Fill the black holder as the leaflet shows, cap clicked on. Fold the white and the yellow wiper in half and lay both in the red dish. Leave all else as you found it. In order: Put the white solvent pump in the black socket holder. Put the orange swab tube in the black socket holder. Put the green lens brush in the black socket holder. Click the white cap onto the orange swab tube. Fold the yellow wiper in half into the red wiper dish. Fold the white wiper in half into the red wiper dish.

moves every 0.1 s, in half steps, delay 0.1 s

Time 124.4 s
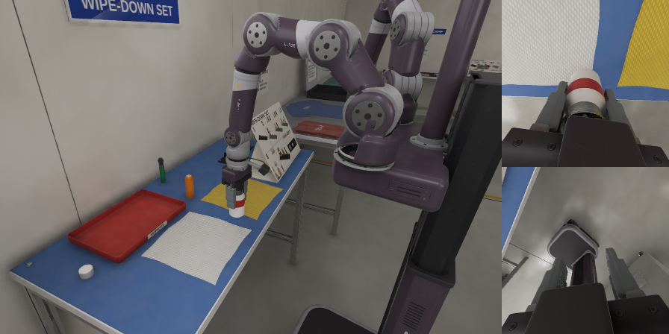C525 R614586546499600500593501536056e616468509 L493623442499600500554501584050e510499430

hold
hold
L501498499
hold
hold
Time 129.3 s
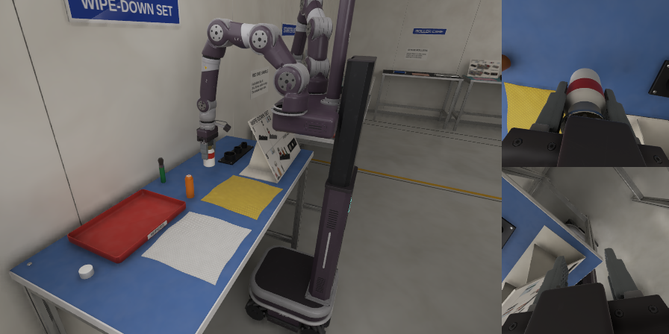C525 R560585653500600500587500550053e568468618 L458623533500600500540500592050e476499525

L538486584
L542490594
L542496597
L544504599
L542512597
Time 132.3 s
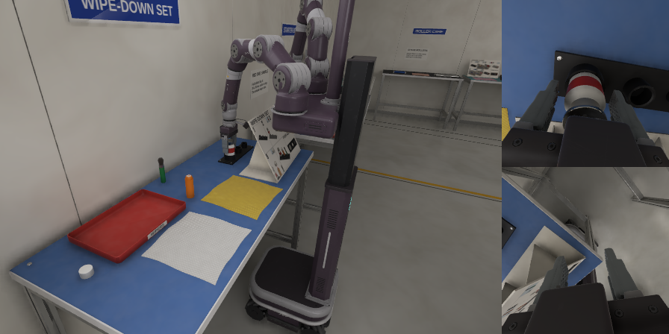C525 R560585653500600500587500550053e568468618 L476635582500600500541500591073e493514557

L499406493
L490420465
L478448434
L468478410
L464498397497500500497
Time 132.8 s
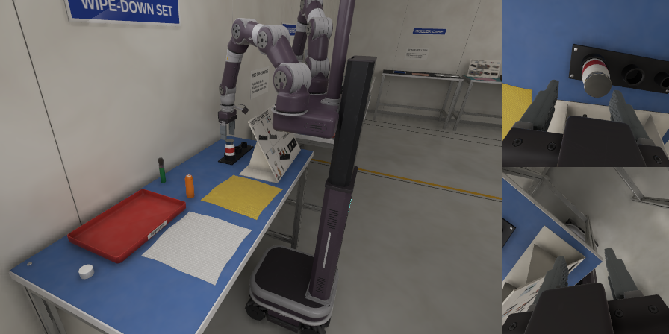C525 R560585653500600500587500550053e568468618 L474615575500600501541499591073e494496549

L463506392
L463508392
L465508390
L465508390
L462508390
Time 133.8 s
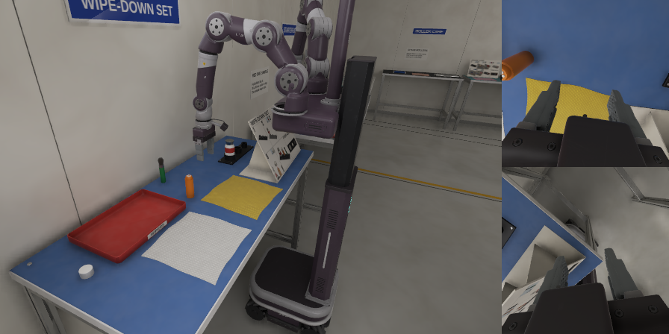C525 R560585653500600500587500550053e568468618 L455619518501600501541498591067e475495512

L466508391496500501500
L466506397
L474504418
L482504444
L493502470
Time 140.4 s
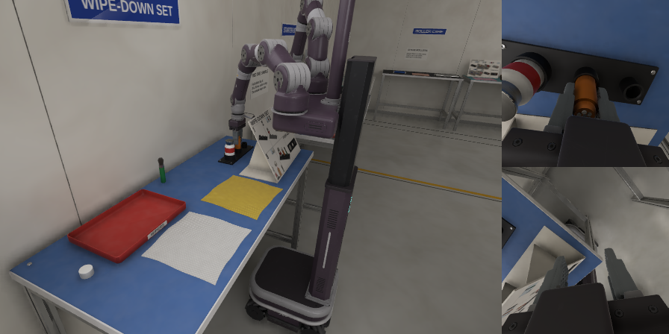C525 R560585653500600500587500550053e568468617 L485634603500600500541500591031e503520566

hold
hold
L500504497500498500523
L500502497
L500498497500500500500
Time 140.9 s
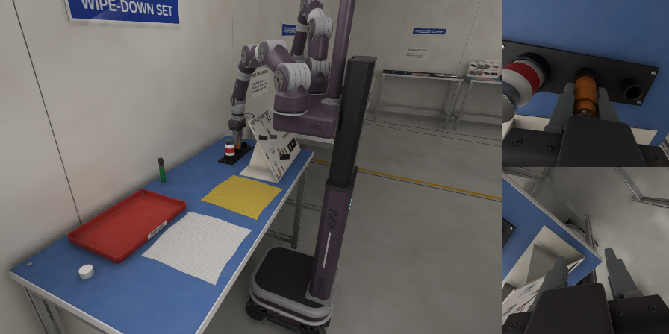C525 R560585653500600500587500550053e568468618 L485635603500600500541500591036e503520566

L500486497
L501468496
L500450494
L491430486
L478418473
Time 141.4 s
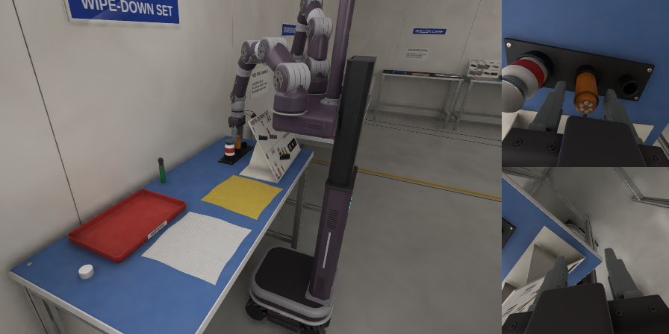C525 R560585653500600500587500550053e568468617 L485629602500600500541500591054e503515565

L458426454
L441442434
L434452424
L433456423
L431464422
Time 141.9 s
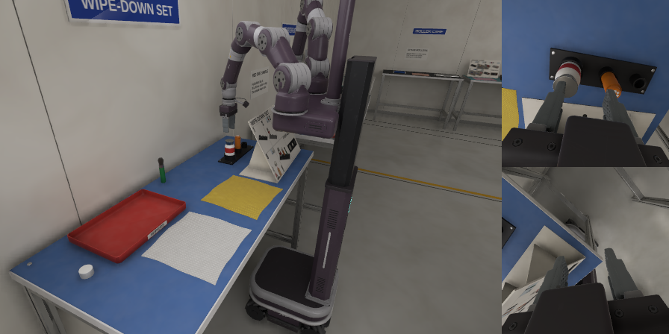C525 R560585653500600500587500550053e568468618 L473611589500600501541499591054e497498553

L428474419
L427486417
L427496417
L426506416497500503500
L426512416
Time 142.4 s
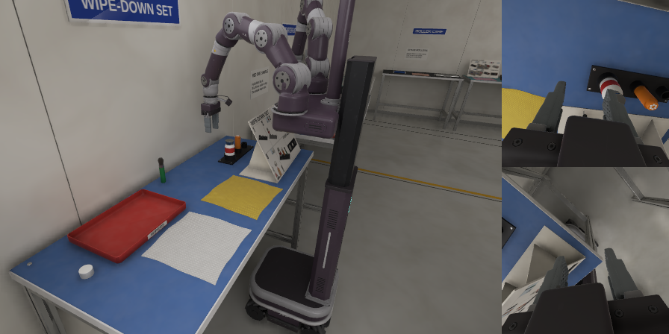C525 R560585653500600500587500550053e568468618 L454606568501600501541499591054e486493539

L426514416
L427514417
L426514416
L427516417
L426516416
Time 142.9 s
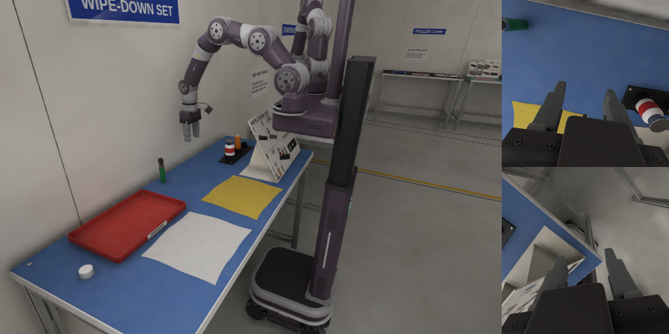C525 R560585653500600500587500550053e568468618 L435610546500600501541499591054e474498526

L427514417499500501503
L428514419
L433514423
L448510438
L466506458
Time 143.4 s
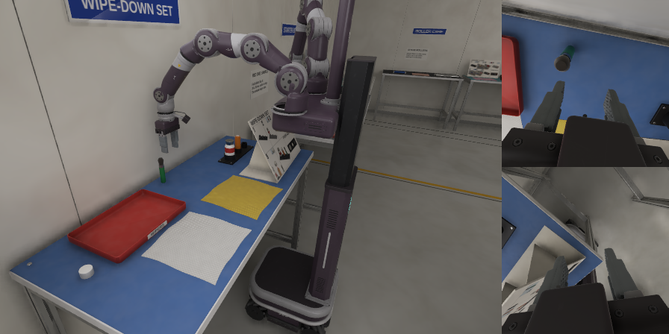C525 R560585653500600500587500550053e568468618 L416614524501600501541499591057e464508513

L481502479
hold
L501500499
hold
hold
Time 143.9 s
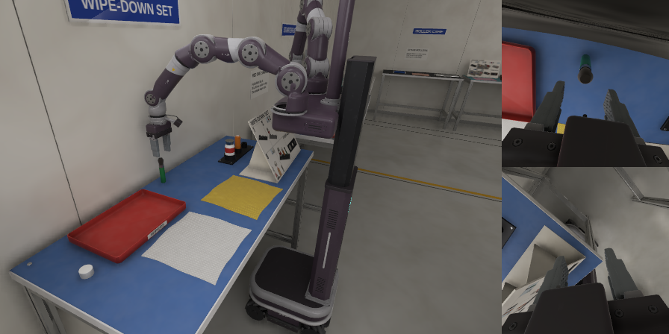C525 R560585653500600500587500550053e568468618 L411615519500600500541500591057e462511510

hold
L493516501
L483534503
L486546503
L494554500
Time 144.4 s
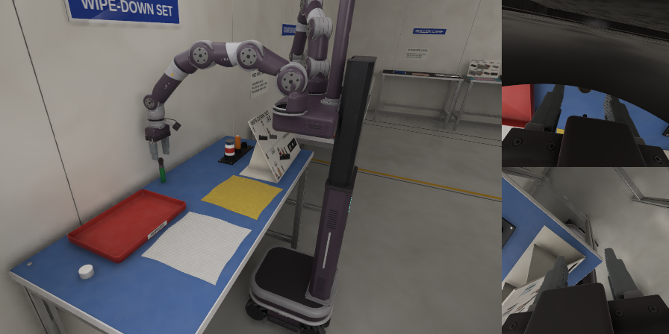C525 R560585653500600500587500550053e568468618 L408620519500600500541500591057e461516510

L500558500
L501554499
L501548499
L501540499
L501522499
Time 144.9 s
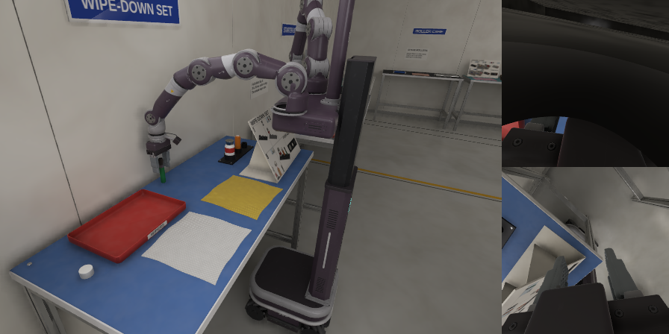C525 R560585653500600500587500550053e568468618 L408635519501600500541500591057e459530510

hold
hold
hold
hold
hold
L500500500500500500460
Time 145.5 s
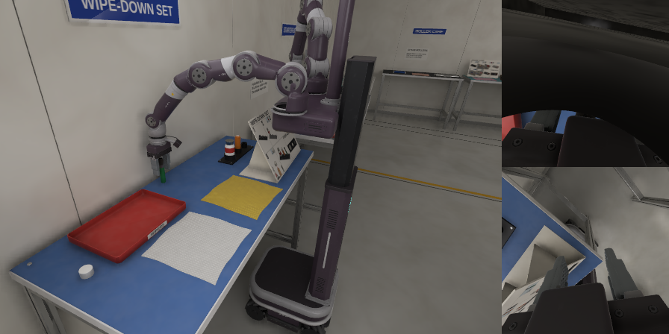C525 R560585653500600500587500550053e568468618 L408637519500600500541500591057e459532510

L500502500500500500460
L501500499500500500464
L504500499
hold
hold
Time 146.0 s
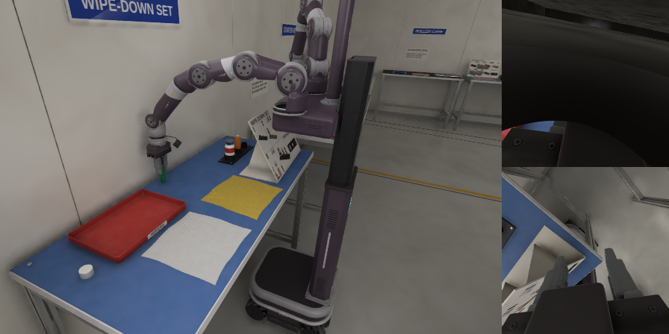C525 R560585653500600500587500550053e568468618 L408637519500600500541500591023e459533510

L506480503500500500500
L510464513
L523466542
L540480573
L549486590
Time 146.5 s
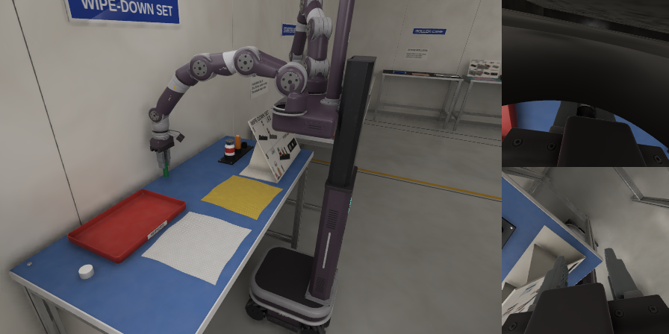C525 R560585653500600500587500550053e568468618 L412632526500600500541500591023e460526513

L549488593
L551488594
L549488593
L551488591
L551488591
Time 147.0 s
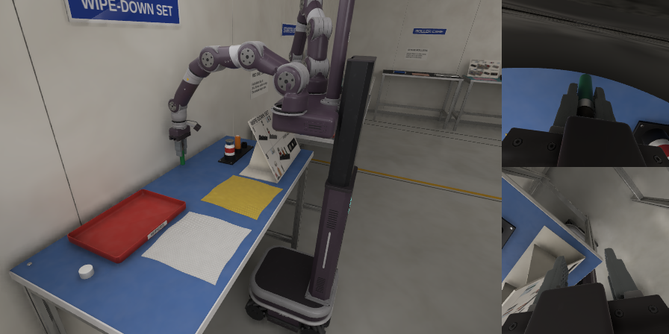C525 R560585653500600500587500550053e568468618 L424629551500600499541501591023e467521529

L552488593
L549488593
L549488593
L551488591
L551488591503500500500
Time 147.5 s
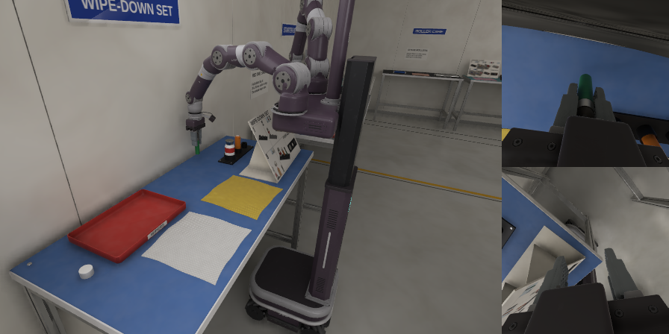C525 R560585653500600500587500550053e568468618 L437626577500600499541501591023e475520545

L553490591
L558488587
L566488578
L576488568
L584488560
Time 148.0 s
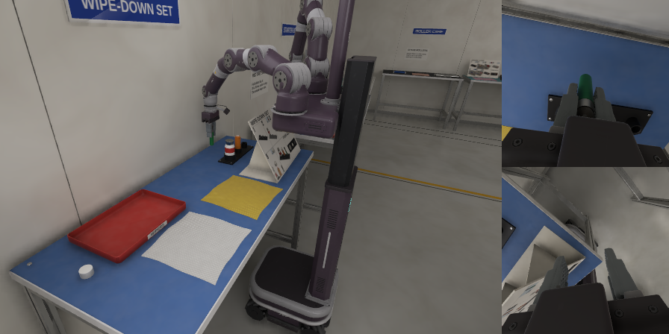C525 R560585653500600500587500550053e568468618 L453624602499600499541501591023e486524557

L591488550
L595488540
L601490534
L601490531
L597492530
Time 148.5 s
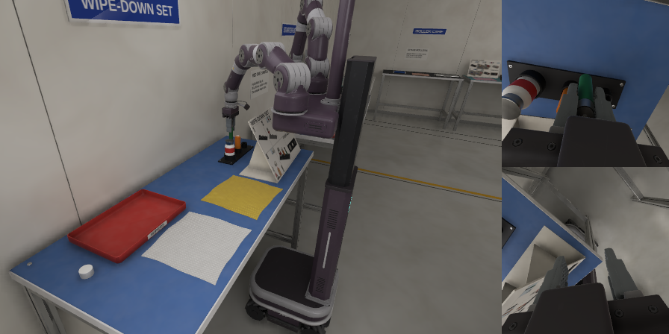C525 R560585653500600500587500550053e568468617 L478621615499600499541501591023e501520566

L587498526
L558512518
L528526508503500497500
L508520500
hold
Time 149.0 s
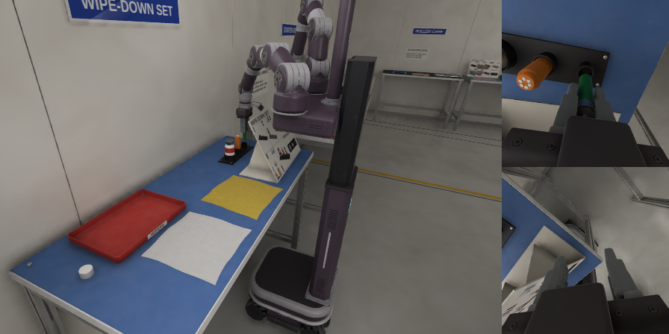C525 R560585653500600500587500550053e568468617 L494624621500600500541500591023e511521571

L500498497500500500500
hold
hold
L497512497
L496526496
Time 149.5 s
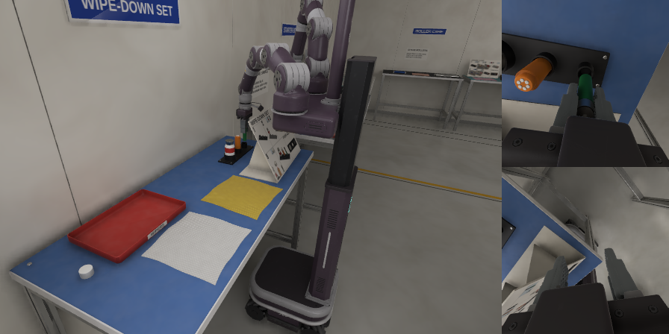C525 R560585653500600500587500550053e568468617 L494625621500600500541500591023e511522571

L496532496
L500532497
L501530499
L501526499
L501514496
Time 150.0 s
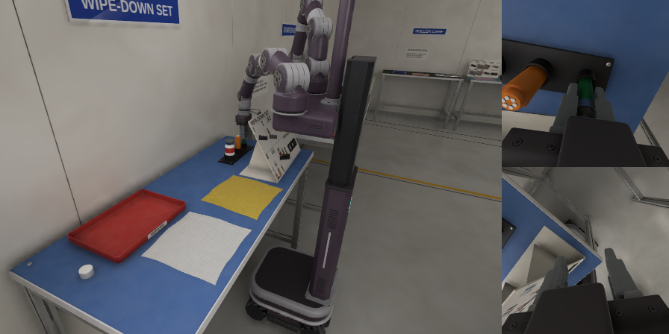C525 R560585653500600500587500550053e568468617 L493634621500600499541500591023e510530571

L500502497
hold
hold
L500500497500500500523
R503498497500502500500 L500498497
L500492497
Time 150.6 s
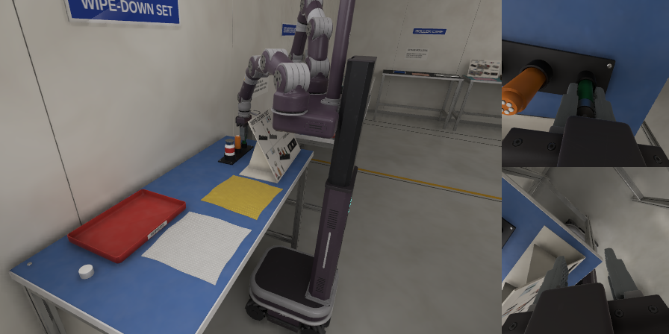C525 R560585653500600500587500550053e568468617 L493635621500600500541500591035e510532571

R503498494500504500500 L501484499
R504498493 L503470497
R506496494500504500500 L501450496
R506496494500504500500 L501426496
R506498494500504500500 L500408494
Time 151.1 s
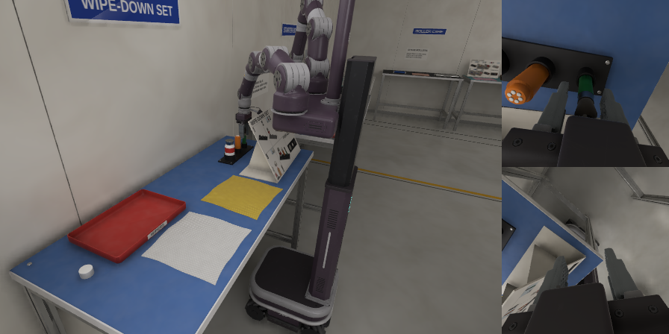C525 R561585653500600500588500547053e568468617 L493629621500600500541500591046e510525571

R506498494500506500500 L491414475
R506498491501506499500e503500500 L481432451e488418475
R506498491503506500500e504500496 L469464425
R507496493501506501500 L462492407497500500503
R507496493500508500500 L459506399
